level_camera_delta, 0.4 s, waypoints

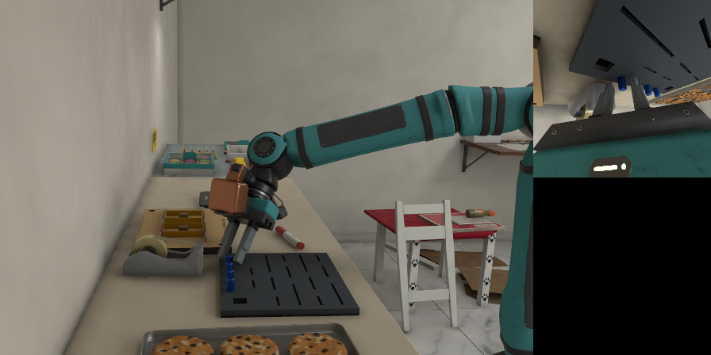R -59 369 1008, -33 81 -49, 83 0 -56, 29. Base. Camera 404, 1 20 98, 100 -3 0

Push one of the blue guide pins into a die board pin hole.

R499504500500500500500 B500500500
